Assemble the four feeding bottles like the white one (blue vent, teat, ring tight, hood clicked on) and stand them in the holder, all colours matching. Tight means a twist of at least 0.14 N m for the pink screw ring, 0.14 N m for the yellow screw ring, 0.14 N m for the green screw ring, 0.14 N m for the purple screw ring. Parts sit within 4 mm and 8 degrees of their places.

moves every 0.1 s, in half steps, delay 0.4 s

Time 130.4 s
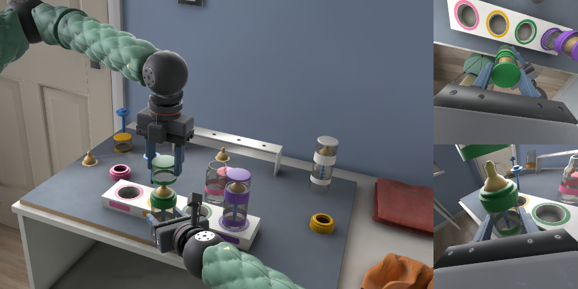C527 R480653454452522585587500549054e570609304 L481625452500600500594500465053e382563530

L498498500
hold
hold
hold
L498498500500500498504
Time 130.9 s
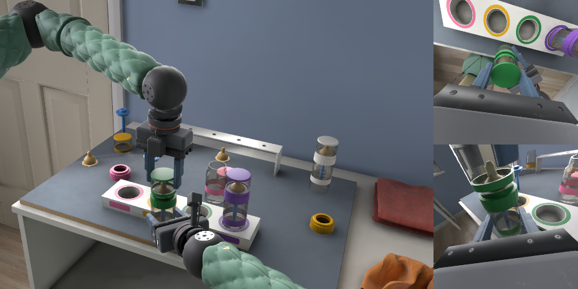C527 R480652453452522585587500549054e570609304 L481630451500600500594500465054e384566531

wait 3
L498500502
L498504504500502500500
L498506504500514500500
L496504502500526500500
L496502500500536500500
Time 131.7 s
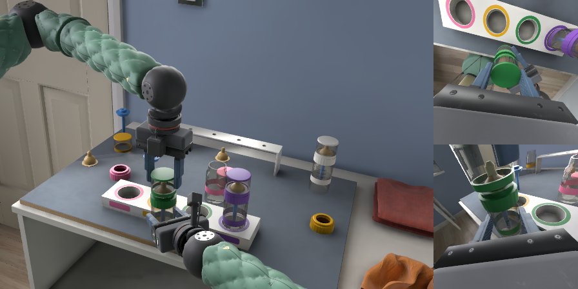C527 R480652454452522585587500549054e570609304 L481630451500600500594500465055e384567531

L498502500500538500500
L498500500500538500500e506512500
L498500500500536500500
L496498500500522500500
L496498500500508500500
